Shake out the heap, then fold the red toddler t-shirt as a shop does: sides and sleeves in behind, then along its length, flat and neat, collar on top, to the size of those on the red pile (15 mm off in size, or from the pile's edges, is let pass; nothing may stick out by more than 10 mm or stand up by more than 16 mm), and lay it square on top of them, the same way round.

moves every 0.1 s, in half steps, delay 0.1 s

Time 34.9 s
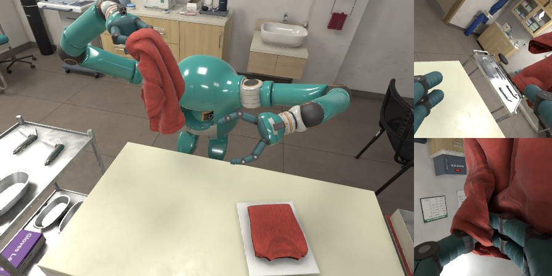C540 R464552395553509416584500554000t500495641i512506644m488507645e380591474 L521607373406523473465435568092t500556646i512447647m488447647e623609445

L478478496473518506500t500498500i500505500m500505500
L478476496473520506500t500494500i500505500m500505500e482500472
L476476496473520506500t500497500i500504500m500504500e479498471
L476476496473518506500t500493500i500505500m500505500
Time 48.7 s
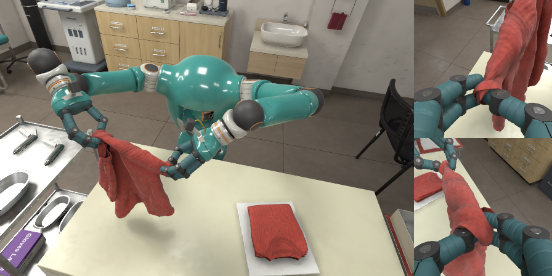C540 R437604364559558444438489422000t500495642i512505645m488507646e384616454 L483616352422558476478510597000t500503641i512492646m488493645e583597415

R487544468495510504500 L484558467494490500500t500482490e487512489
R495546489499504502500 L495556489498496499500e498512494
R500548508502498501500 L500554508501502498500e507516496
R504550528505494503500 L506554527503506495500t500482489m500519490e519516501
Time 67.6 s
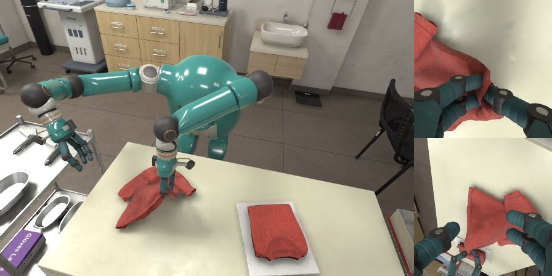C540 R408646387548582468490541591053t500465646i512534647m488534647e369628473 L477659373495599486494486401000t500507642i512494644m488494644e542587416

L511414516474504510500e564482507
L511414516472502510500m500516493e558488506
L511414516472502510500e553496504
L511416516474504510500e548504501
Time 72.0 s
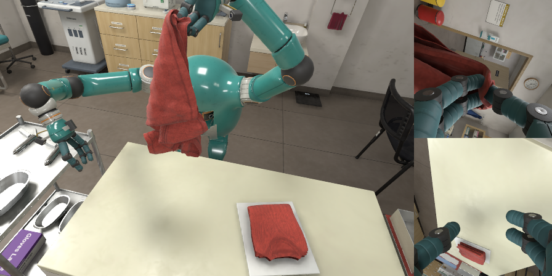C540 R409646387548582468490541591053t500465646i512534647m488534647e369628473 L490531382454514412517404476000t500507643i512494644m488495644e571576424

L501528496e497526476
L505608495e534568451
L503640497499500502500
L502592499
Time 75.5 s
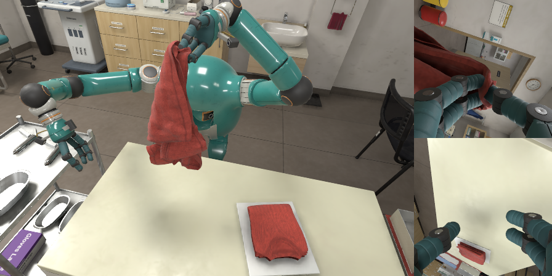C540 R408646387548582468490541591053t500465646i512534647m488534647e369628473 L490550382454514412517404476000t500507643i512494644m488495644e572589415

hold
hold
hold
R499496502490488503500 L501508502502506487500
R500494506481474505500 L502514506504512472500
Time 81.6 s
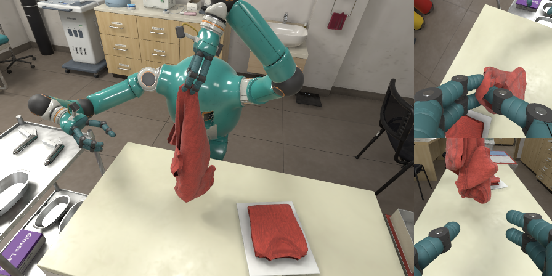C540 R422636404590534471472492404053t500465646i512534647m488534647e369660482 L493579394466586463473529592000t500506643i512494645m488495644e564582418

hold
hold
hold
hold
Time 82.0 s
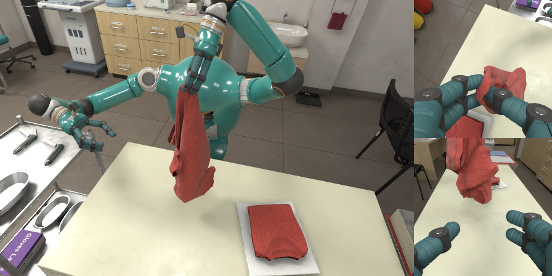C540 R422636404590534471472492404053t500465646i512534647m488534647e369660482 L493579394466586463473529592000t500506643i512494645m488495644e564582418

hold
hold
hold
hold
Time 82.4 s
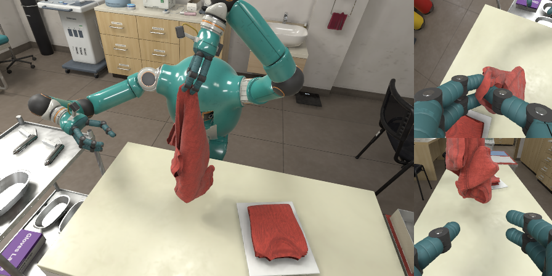C540 R422636404590534471472492404053t500465646i512534647m488534647e369660482 L493579394466586463473529592000t500506643i512494645m488495644e564582418

hold
hold
R508498500i500499500m500499500
R541492499500496494500
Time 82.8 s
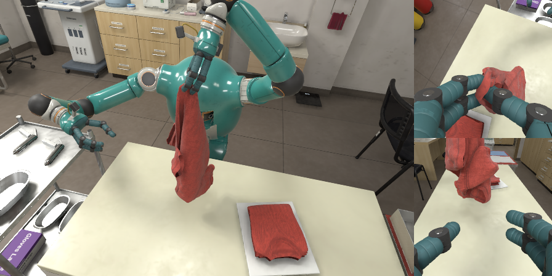C540 R423636404590534471472492404053t500465646i512534647m488534647e369660482 L493579394466586463473529592000t500506643i512494645m488495644e564582418

R578486497502490487500t500501500
R595482496504488484500
R596482495504486484500i500499500m500499500e528514459
R595484496504486484500
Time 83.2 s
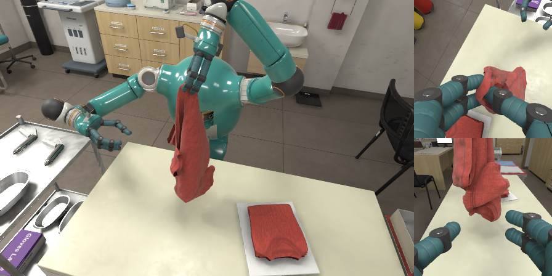C540 R440633404594526479479496402052t500465646i512534647m488534647e373663476 L493579394466586463473529592000t500506643i512494645m488495644e564582418

R588484496504488484500
R555488497
R501504498502500501500
hold
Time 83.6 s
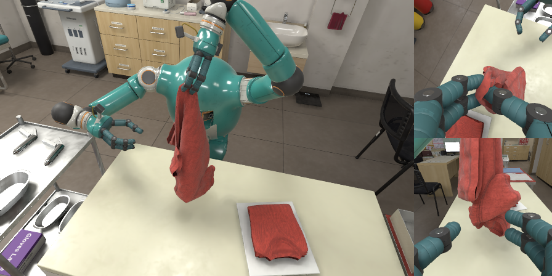C540 R447631404596522483483499401051t500465646i512533647m488533647e377664471 L492579394466586463473529592000t500506643i512494645m488495644e564582418

hold
hold
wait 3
R502500499e483478513
Re466452526
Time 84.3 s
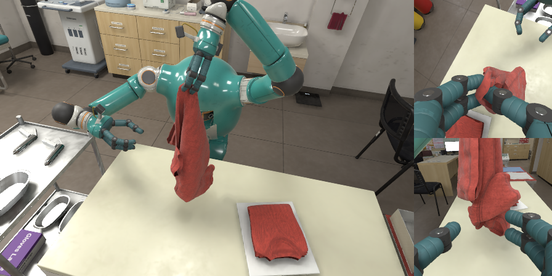C540 R448631404596523483483499401051t500465646i512533647m488533647e377664471 L492579394466586463473529592000t500506643i512494645m488495644e564582418

R498500501498500501500e463440529
Re468440528
R498500501e474440524
Re479442521
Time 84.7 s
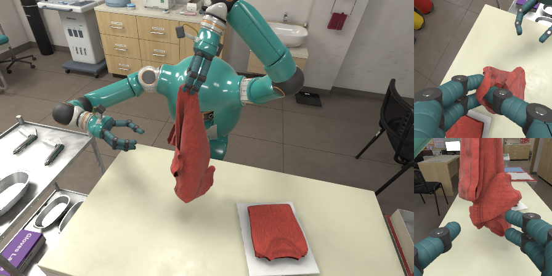C540 R448632404596523483483499401051t500465646i512533647m488533647e370652476 L493579394466586463473529592000t500506643i512494645m488495644e564582418

Re483444519
Re487446518
Re491446513
Re493448512
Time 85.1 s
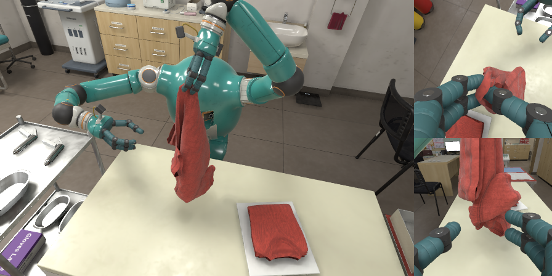C540 R448631404596523483483498401051t500465646i512533647m488533647e366640480 L493579394466586463473529592000t500506643i512494645m488495644e564582418

Re495452512
R500500500501500498500e498454507
Re500458506
R498500501500500500500e502460506 Le504496501
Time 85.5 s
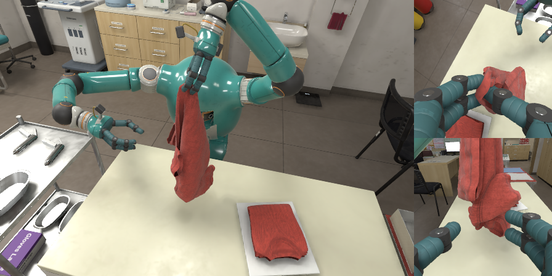C540 R448632403596522483483499401051t500465646i512533647m488533647e365629483 L493579394466586463473529592000t500506643i512494645m488495644e564582418

R500498500e504460505
Re504464505
hold
hold
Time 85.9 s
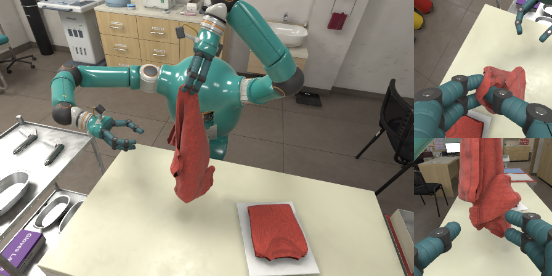C540 R448631403596522483483499401051t500465646i512533647m488533647e365620484 L493580394466587463473529592000t500506643i512494645m488495644e564582418

hold
hold
R524496497507494504500
R548490493515488508500
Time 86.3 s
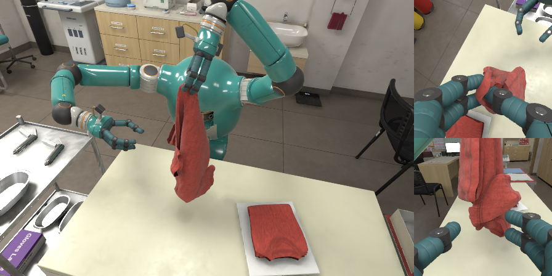C540 R448631403596523484483499401051t500465646i512533647m488533647e365620484 L493579394466586463473529592000t500506643i512494645m488495644e564582418

R556488492518486512500
R557492494518486512500
R555494495515486510500
R555498495513486509500
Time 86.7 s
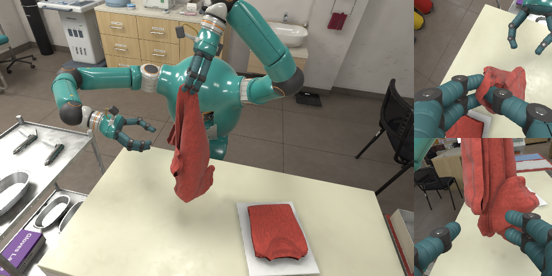C540 R461629402595532498494512401051t500465646i512533647m488533647e371619472 L493579394466586463473529592000t500506643i512494645m488495644e564582418

R555502497509486508500
R556506499504486505500
R554510501499486504500
R550512500499486502500
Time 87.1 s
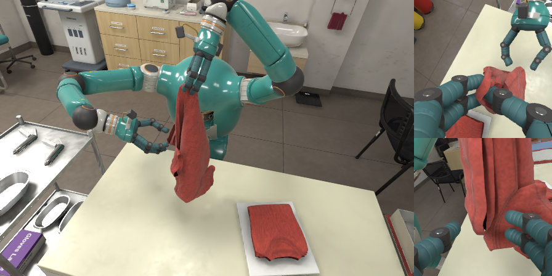C540 R473630402593536510504517402051t500465646i512533647m488533647e378618460 L493579394466586463473529592000t500506643i512494645m488495644e564582418

R531508499499492502500
R511502501
R501500502500500500500
hold
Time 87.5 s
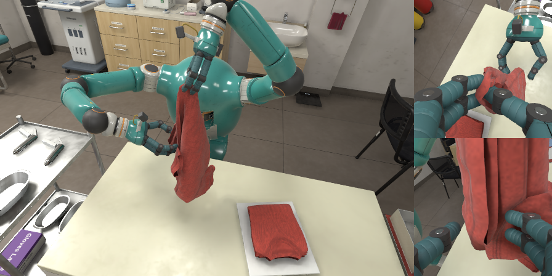C540 R479632402591538515509516402051t500465646i512533647m488533647e382619455 L493579394466586463473529592000t500506643i512494645m488495644e564582418

hold
hold
hold
Rt500506500i500493500m500494500
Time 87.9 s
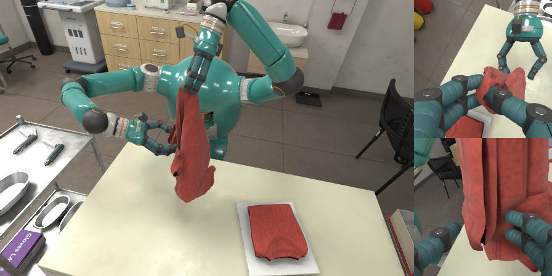C540 R479632402591538515509516402051t500465646i512533647m488533647e382619455 L493579394466586463473529592000t500506643i512494645m488495644e564582418

Rt500512500i500487500m500487500
Rt500512500
Rt500506499i500495499m500495499
Rt500502500i500498500m500498500
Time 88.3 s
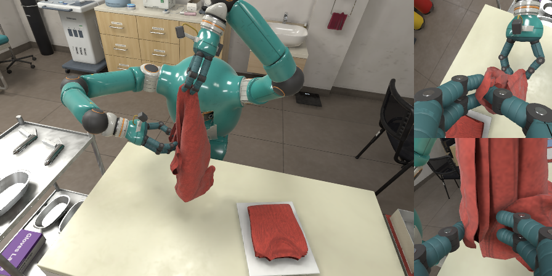C540 R479632402591538515509516402029t500476646i512522647m488522647e382619455 L493579394466586463473529592000t500506643i512494645m488495644e564582418

Rt500504499i500496499m500496499
Rt500510497i500492498m500492498
Rt500514495i500489496m500489496
Rt500516494i500487496m500487496
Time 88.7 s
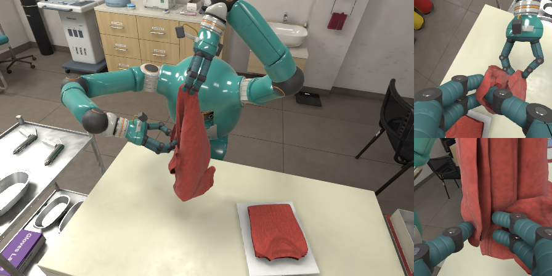C540 R479632402591538515509516402016t500483644i512517645m488517645e382619455 L493579394466586463473529592000t500506643i512494645m488495644e564582418

Rt500521490i500483493m500483493
Rt500518491i500484494m500484494
Rt500515493i500486495m500486495
hold
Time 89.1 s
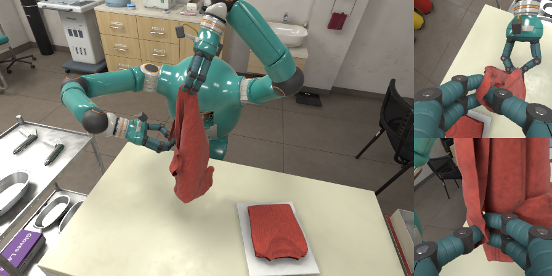C540 R479632402591538515509516402000t500495640i512507643m488507643e382619455 L493579394466586463473529592000t500506643i512494645m488495644e564582418

Rt500516492i500485494m500486494
Rt500517491i500484493m500485493
Rt500517490m500484493
Rt500518490i500483492
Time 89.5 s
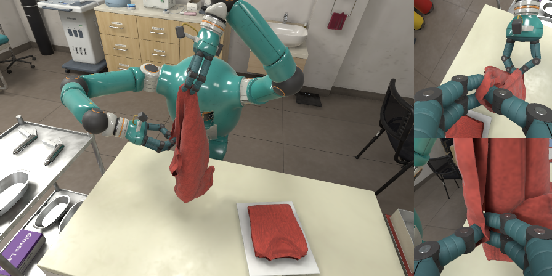C540 R479632402591538515509516402000t500496641i512507644m488507644e382619455 L493579394466586463473529592000t500506643i512494645m488495644e564582418

Rm500483492
Rt500518489
Rt500519489i500482491
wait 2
R489492505501506502500m500482491 L498498494503492503500
R473482514499514504500 L494498487509480510500e504488507
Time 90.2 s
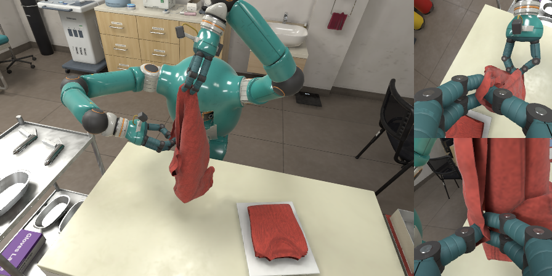C540 R478632403591538514509516402000t500496642i512507645m488507644e382619455 L493579393466586463473529592000t500506643i512494645m488495644e564582418

R464476519497520505500 L489496484512472513500e505486511
R464476521497520505500 L491494484511470516500e497494503
R466476518498520507500 L491498482511472516500e493502498
R469474517500520506500 L490500480513472515500
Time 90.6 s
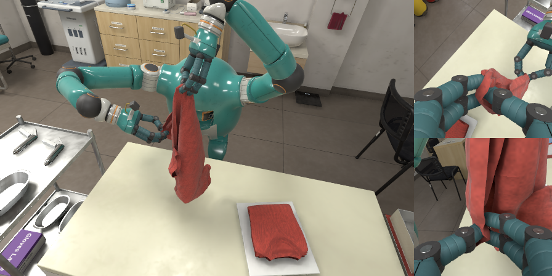C540 R471627406591541500494515401000t500496642i512507645m488506645e376614465 L491578390465586463452517586000t500506643i512494645m488495644e564580420

R471474516500520506500 L491500482512472513500
R471474516497520505500 L491498484510472514500
R473472516497520505500 L491498484511472516500
R477472515500520506500 L491500484511472516500
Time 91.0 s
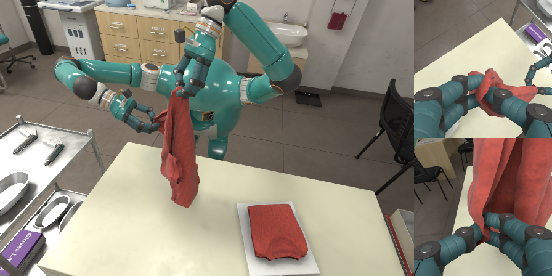C540 R464621409588545486478513403000t500496642i512507645m488506645e371609476 L489578386463585463433504575000t500506643i512494645m488495644e562580419

R479472514500518506500 L491500484513472515500
R479470514500518506500 L489500484513472515500
R481470514500518506500 L489502484513472515500
R481470514500516506500 L490502486511472516500
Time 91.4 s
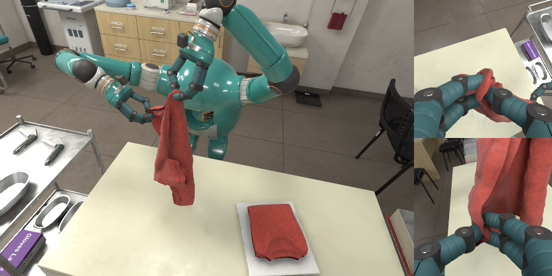C540 R459614412583549473463511408000t500496642i512507645m488506644e368606486 L486578382461584463419489558000t500506643i512494645m488495644e561581419

R483468513502516506500 L491502484511472516500
R485468513502516506500 L491502484513474517500
R484468511500518506500e501482525 L492502486513474517500
R484468511500518508500 L490502486513472515500
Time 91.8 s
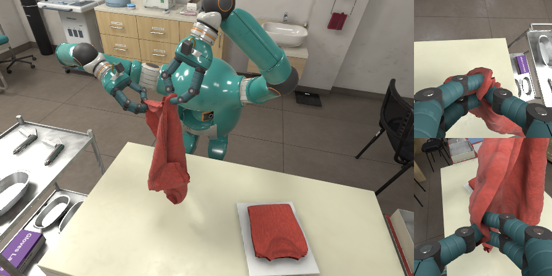C540 R456608415577553464452510413000t500496642i512507645m488506644e368603491 L484579379458583462412473539000t500506643i512494645m488495644e560582418

R486466510500516508500 L490502488511472516500
R488468508500516506500 L490502488511474516500
R491468505499518504500 L492504486513474517500
R491468505499518504500 L490504488514474519500
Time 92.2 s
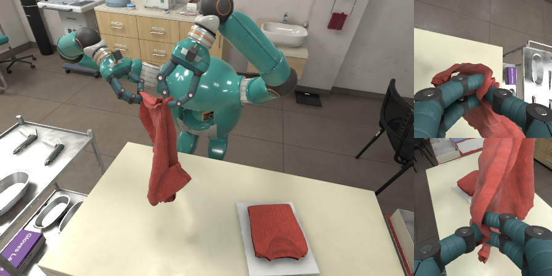C540 R453600417568557454440507420000t500496642i512507645m488506644e368600495 L482579376457581461410460517000t500506643i512494645m488495644e559582418

R491468505500518506500 L490504488514474519500t500478487
R490468503500520506500i500482491 L493504490513476517500
R490466503499520504500 L491504490514476519500
R492466502499518504500e507490488 L491504490514474519500
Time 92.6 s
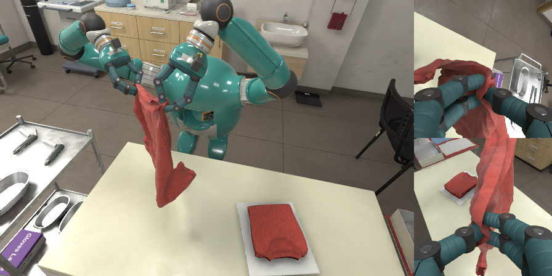C540 R450593417559559445429504430000t500495642i512506645m488506644e369597495 L480580373453579460415447495000t500506643i512494645m488495644e559584417

R492468500499518504500e509492479 L491504490514474519500
R491468498499520504500t500520488 L491506490514476519500
R493466498499520504500 L491506492514476519500
R496466499499518504500e514484477 L492504494513476517500
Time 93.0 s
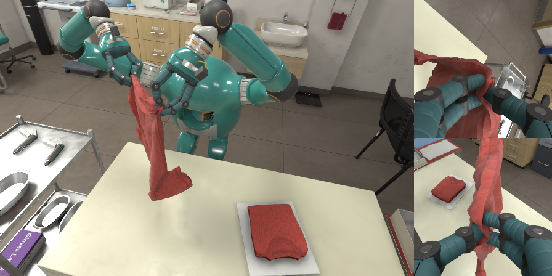C540 R448586417548561437420502441000t500495642i512506645m488506644e371595492 L478582371449576459427437473000t500506643i512494645m488495644e560585415

R496478499499512504500e510492478 L495502495508484512500
R498492499501506502500 L497504497504494505500
hold
hold
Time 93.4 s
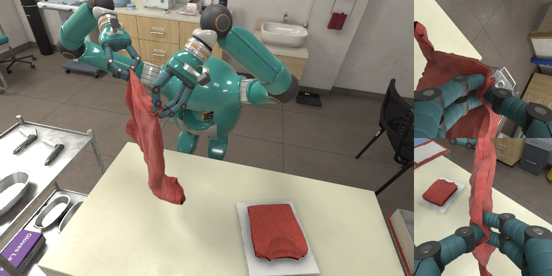C540 R447582417542562433415500447000t500496642i512506645m488506644e373592488 L477582370448574458435433463000t500506643i512494645m488495644e561587415

R500500500
hold
hold
hold
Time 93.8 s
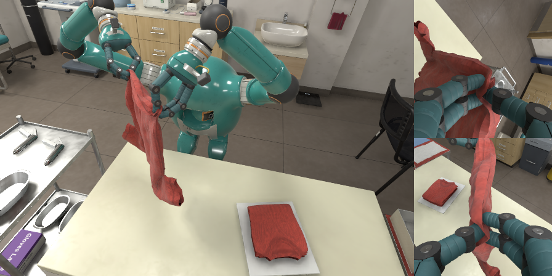C540 R447582417542562433415500447000t500496642i512506645m488506644e373592488 L477582370448574458435433463000t500506643i512494645m488495644e561587415

hold
hold
hold
hold
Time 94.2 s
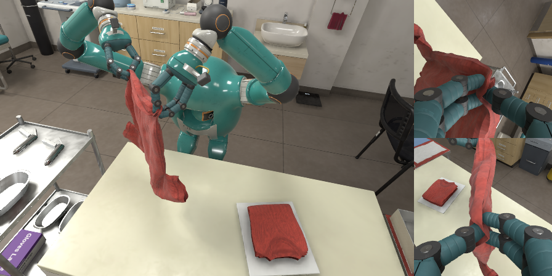C540 R447582417542562433415500447000t500496642i512506645m488506644e373592488 L477582370448574458435433463000t500506643i512494645m488495644e561587415

hold
hold
hold
hold
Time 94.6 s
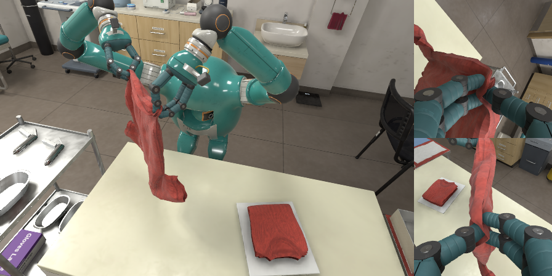C540 R447582417542562433415500447000t500496642i512506645m488506644e373592488 L477582370448574458435433463000t500506643i512494645m488495644e561587415

hold
hold
hold
hold
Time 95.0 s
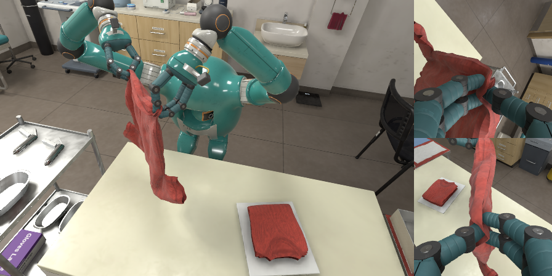C540 R447582417542562433415500447000t500496642i512506645m488506644e373592488 L477582370448574458435433463000t500506643i512494645m488495644e561587415

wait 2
R500506500505502509500 L501506498502500499500
R498514501507506517500 L501512498506500498500
R500516500508506521500e517490470 L501516496505500496500
R501514502508506521500e520488467 L501518496505500496500
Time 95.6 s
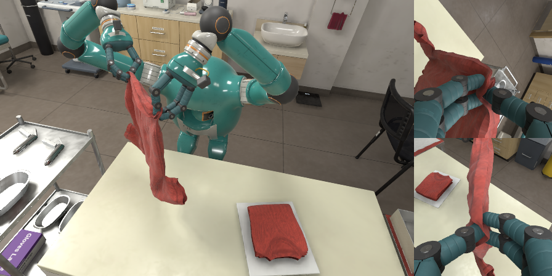C540 R447584417535567434414495449000t500496642i512506645m488506644e374591486 L477584370448576460434435462000t500506643i512494645m488495644e561587415

R499514502510506520500 L501518496506500498500
R499516502510506522500 L503516495506500498500
R500516500508506523500 L503514495506502498500
R500516500508508521500 L501516496505502496500
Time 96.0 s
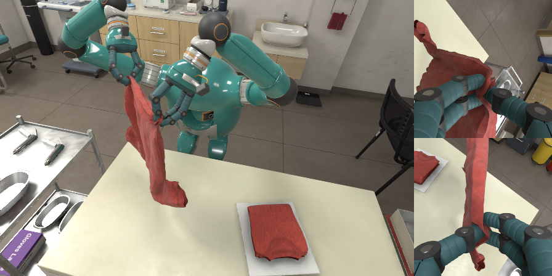C540 R446588418520576438414484452000t500496642i512506645m488506644e379588480 L477588369450578463433438459000t500506643i512494645m488495644e560588414

R501516502508508521500 L499516496505502496500
R499516502508506521500i500481490 L499516496506500498500
R499516502510506520500 L501516496506500498500
R500514500510506520500 L501516496505500496500
